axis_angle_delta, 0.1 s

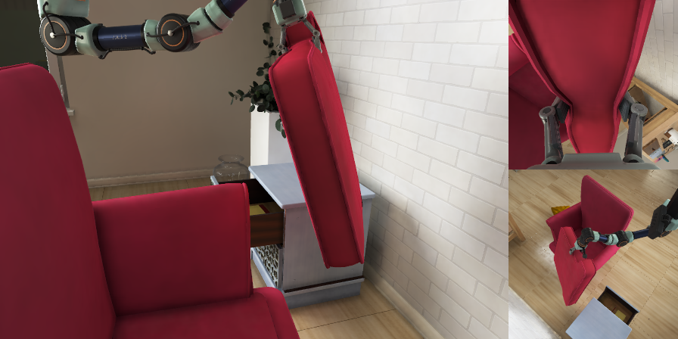R 582 -382 1028, 27 -26 -93, 80 -47 36, 65. Base. Camera 179 -1278 1071, 28 90 -34, 96 -29 1

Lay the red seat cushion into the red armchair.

position: -1.8 -3.8 -2.6; rotation: -0.04 -0.17 -0.98 7.4; gripper: 5.6
